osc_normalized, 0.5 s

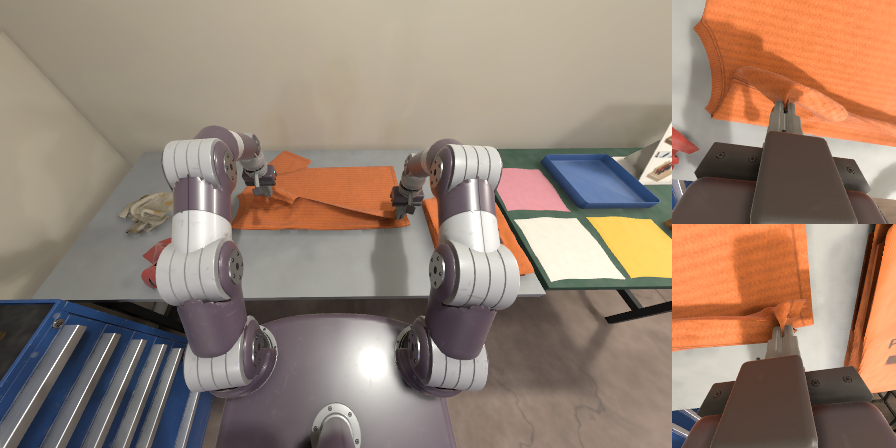R 518 -233 862, 0 0 -100, 2 -100 0, 4. L 580 244 912, 17 0 -99, 1 -100 0, 4. Base. Head 0 54. Camera 16 0 1505, 58 0 -81, 0 -100 0

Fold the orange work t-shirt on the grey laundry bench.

[-0.125, -0.005, 0.144, 0.000, 0.000, 0.000, 0.99, -0.308, -0.011, 0.321, -0.002, 0.069, 0.001, 1.00, 0.000, 0.000, 0.000, 0.000, 0.000]
